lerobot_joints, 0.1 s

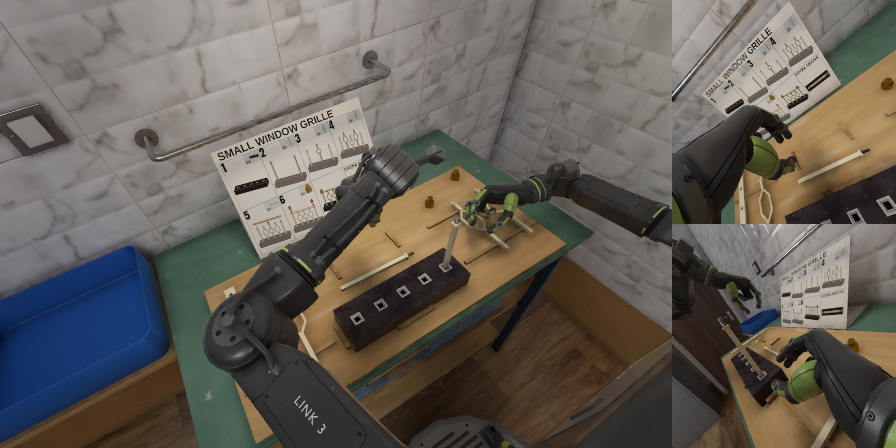R joints 21 49 -23 75 134 -71 -26, 447 -239 113, -34 86 -37, 88 44 20, 27, tips 15 26 124, 24 68 126, 6 67 125, -10 40 66, -21 39 60. L joints 82 19 -76 94 48 -89 69, 549 12 209, 0 0 -100, -100 2 0, 29, tips 15 -24 125, 24 -67 126, 6 -69 125, -10 -40 67, -21 -39 60. Torso joints 448. Base. Camera 132 265 731, 61 -27 -74, -49 -87 -10
{"right_j1.pos": 21.4, "right_j2.pos": 49.2, "right_j3.pos": -23.0, "right_j4.pos": 75.2, "right_j5.pos": 133.5, "right_j6.pos": -71.3, "right_j7.pos": -25.5, "right_grip.pos": 28, "right_thumb_x.pos": 15.0, "right_thumb_y.pos": 25.9, "right_thumb_z.pos": 124.2, "right_index_x.pos": 24.0, "right_index_y.pos": 68.1, "right_index_z.pos": 125.5, "right_middle_x.pos": 6.2, "right_middle_y.pos": 67.4, "right_middle_z.pos": 125.4, "right_ring_x.pos": -10.1, "right_ring_y.pos": 40.3, "right_ring_z.pos": 66.0, "right_little_x.pos": -21.1, "right_little_y.pos": 39.5, "right_little_z.pos": 59.7, "left_j1.pos": 81.8, "left_j2.pos": 18.6, "left_j3.pos": -76.0, "left_j4.pos": 94.4, "left_j5.pos": 47.9, "left_j6.pos": -89.3, "left_j7.pos": 69.4, "left_grip.pos": 30, "left_thumb_x.pos": 15.1, "left_thumb_y.pos": -24.3, "left_thumb_z.pos": 124.5, "left_index_x.pos": 23.9, "left_index_y.pos": -67.0, "left_index_z.pos": 125.6, "left_middle_x.pos": 5.8, "left_middle_y.pos": -69.0, "left_middle_z.pos": 125.5, "left_ring_x.pos": -10.2, "left_ring_y.pos": -40.3, "left_ring_z.pos": 66.6, "left_little_x.pos": -21.4, "left_little_y.pos": -39.2, "left_little_z.pos": 59.6, "t1.pos": 448.2, "forward.pos": 0.0, "left.pos": 0.0, "turn_left.pos": 0.0}

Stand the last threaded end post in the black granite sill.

{"right_j1.pos": 30.7, "right_j2.pos": 47.9, "right_j3.pos": -26.4, "right_j4.pos": 65.9, "right_j5.pos": 128.3, "right_j6.pos": -82.9, "right_j7.pos": -34.7, "right_grip.pos": 27, "right_thumb_x.pos": 15.0, "right_thumb_y.pos": 25.2, "right_thumb_z.pos": 124.4, "right_index_x.pos": 24.4, "right_index_y.pos": 67.5, "right_index_z.pos": 125.5, "right_middle_x.pos": 6.2, "right_middle_y.pos": 66.8, "right_middle_z.pos": 125.1, "right_ring_x.pos": -10.3, "right_ring_y.pos": 39.9, "right_ring_z.pos": 65.2, "right_little_x.pos": -21.6, "right_little_y.pos": 39.4, "right_little_z.pos": 59.0, "left_j1.pos": 76.6, "left_j2.pos": 19.3, "left_j3.pos": -79.5, "left_j4.pos": 96.0, "left_j5.pos": 43.1, "left_j6.pos": -85.4, "left_j7.pos": 72.4, "left_grip.pos": 21, "left_thumb_x.pos": 15.5, "left_thumb_y.pos": -33.8, "left_thumb_z.pos": 122.0, "left_index_x.pos": 23.4, "left_index_y.pos": -61.6, "left_index_z.pos": 124.1, "left_middle_x.pos": 5.8, "left_middle_y.pos": -63.9, "left_middle_z.pos": 123.5, "left_ring_x.pos": -10.2, "left_ring_y.pos": -40.3, "left_ring_z.pos": 64.6, "left_little_x.pos": -20.8, "left_little_y.pos": -39.4, "left_little_z.pos": 59.4, "t1.pos": 449.6, "forward.pos": 0.0, "left.pos": 0.0, "turn_left.pos": 0.0}
